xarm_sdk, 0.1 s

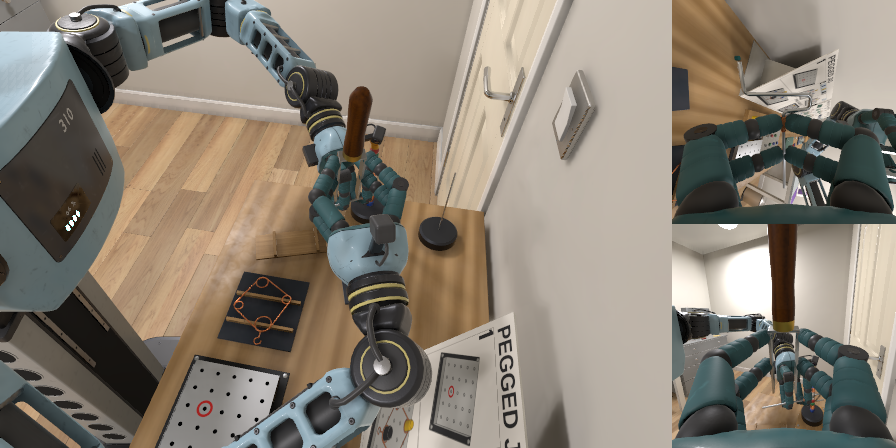R 479 -37 369, -16 96 24, 99 16 -1, 24, tips 18 -20 130, 19 20 130, -19 20 130, -19 -20 130. L 496 31 231, 34 -84 -42, 14 -39 91, 0, tips 19 8 109, 19 -9 108, -19 -8 108, -19 8 109. Base. Camera 457 -400 699, 1 65 -76, 100 0 1
right.set_servo_cartesian([478.5, -36.9, 368.8, -3.5, -76.0, -77.2])
right.set_gripper_position(186)
right.move_thumb(18.2, -20.3, 130.2)
right.move_index(18.6, 20.3, 130.5)
right.move_middle(-18.6, 20.3, 130.5)
right.move_ring(-18.6, -20.3, 130.4)
left.set_servo_cartesian([496.3, 30.8, 231.4, 114.6, -0.8, 21.4])
left.set_gripper_position(3)
left.move_thumb(18.6, 7.8, 108.9)
left.move_index(18.6, -8.8, 108.3)
left.move_middle(-18.6, -7.7, 108.1)
left.move_ring(-18.6, 7.7, 108.7)
base.move(0.0, 0.0, 0.0)

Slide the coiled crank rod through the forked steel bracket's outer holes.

right.set_servo_cartesian([459.9, -54.4, 367.2, -10.0, -59.6, -63.0])
right.set_gripper_position(73)
right.move_thumb(18.2, 5.8, 118.2)
right.move_index(19.6, -20.6, 105.5)
right.move_middle(-17.6, -20.8, 105.4)
right.move_ring(-17.6, 20.6, 103.4)
left.set_servo_cartesian([536.3, 12.0, 289.0, 93.9, 3.0, 22.7])
left.move_thumb(18.6, 6.5, 106.8)
left.move_index(18.6, -5.5, 106.4)
left.move_middle(-18.6, -5.1, 106.6)
left.move_ring(-18.6, 4.8, 106.7)
base.move(-0.1, 0.1, 0.0)
